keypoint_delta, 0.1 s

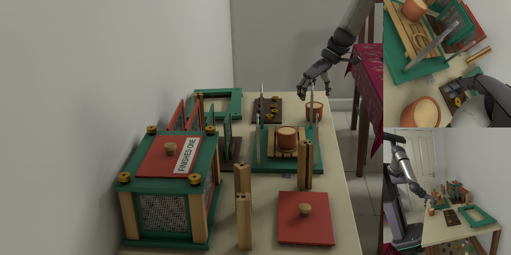R 348 569 1328, 0 100 0, -99 0 -16, 72, tips 13 -3 104, 20 81 105, 5 81 105, -8 34 55. Base. Camera 661, -4 44 90, 100 9 0

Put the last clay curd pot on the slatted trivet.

R500509499496500500505500502i500500500m500500500r500500500 B500500500
